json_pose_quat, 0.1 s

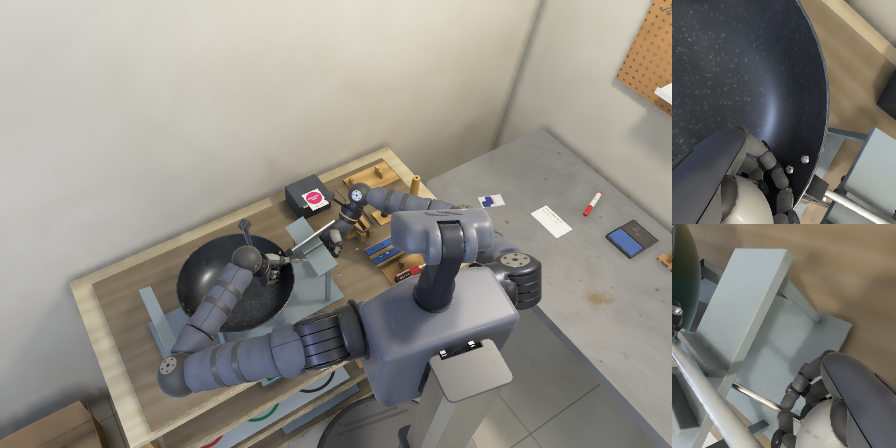R 472 72 105, -83 36 -42, 56 49 -67, 0, tips 17 41 106, 19 56 108, 7 45 63, -11 43 56, -22 42 51. L 456 199 177, 13 -86 -49, -35 -50 79, 0, tips 18 -36 106, 19 -54 108, 7 -44 65, -10 -42 58, -22 -41 53. Base. Camera -417 386 1478, 58 -22 -78, -33 -94 2
{"right": {"position": [0.472, 0.072, 0.105], "rotation": [0.524, -0.494, -0.684, 0.114], "gripper": 0.000, "thumb": [0.017, 0.041, 0.106], "index": [0.019, 0.056, 0.108], "middle": [0.007, 0.045, 0.063], "ring": [-0.011, 0.043, 0.056], "little": [-0.022, 0.042, 0.051]}, "left": {"position": [0.456, 0.199, 0.177], "rotation": [0.484, 0.855, -0.121, 0.144], "gripper": 0.000, "thumb": [0.018, -0.036, 0.106], "index": [0.019, -0.054, 0.108], "middle": [0.007, -0.044, 0.065], "ring": [-0.010, -0.042, 0.058], "little": [-0.022, -0.041, 0.053]}, "base": [0.000, 0.000, 0.000]}

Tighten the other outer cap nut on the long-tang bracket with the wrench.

{"right": {"position": [0.471, 0.071, 0.109], "rotation": [0.572, -0.453, -0.658, 0.187], "thumb": [0.021, 0.065, 0.088], "index": [0.028, 0.025, 0.075], "ring": [-0.010, 0.043, 0.056]}, "left": {"position": [0.456, 0.198, 0.177], "rotation": [0.475, 0.841, -0.183, 0.182], "thumb": [0.018, -0.039, 0.105], "index": [0.020, -0.049, 0.106], "little": [-0.021, -0.041, 0.053]}}
